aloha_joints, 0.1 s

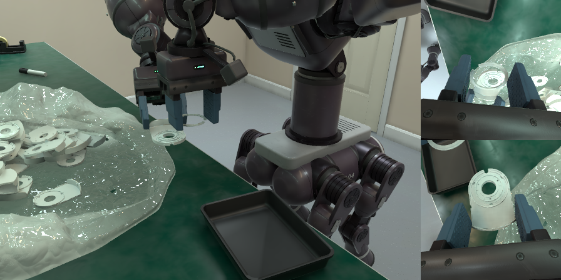R joints 146 29 -113 89 -117 12 56, 724 235 905, 28 74 -61, 93 -36 0, 59. L joints -30 132 64 92 111 -78 -65, 731 351 948, 0 0 -100, 99 -14 0, 51. Torso joints 74. Camera 1034 853 1188, -50 -75 -43, -83 56 -1
[-0.527, 2.308, 1.125, 1.601, 1.935, -1.361, -1.134, 0.54, 2.554, 0.501, -1.964, 1.561, -2.043, 0.203, 0.982, 0.63, 0.074]

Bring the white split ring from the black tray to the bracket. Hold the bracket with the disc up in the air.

[-0.523, 2.313, 1.128, 1.600, 1.937, -1.366, -1.147, 0.43, 2.561, 0.498, -1.974, 1.560, -2.032, 0.189, 0.974, 0.52, 0.074]
